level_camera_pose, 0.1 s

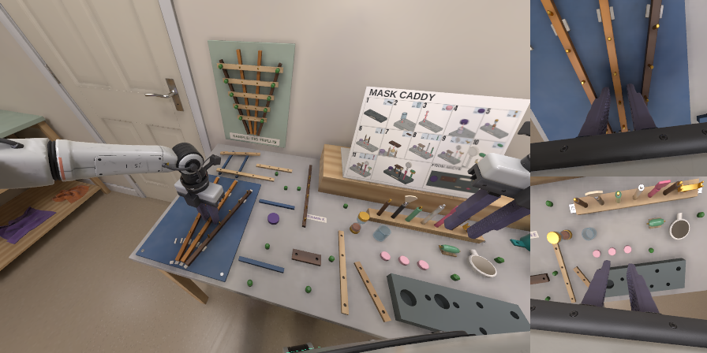R 430 350 195, 0 100 1, 86 0 -51, 30. L -185 525 327, 0 100 0, 94 0 -34, 30. Base. Head -7 45. Camera 547, 0 71 71, 100 0 0
R607587299500600501586500449030 L454631332500600500594500466030 B500500500 E500500

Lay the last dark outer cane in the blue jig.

R608587299 L453629332500600500594500466030
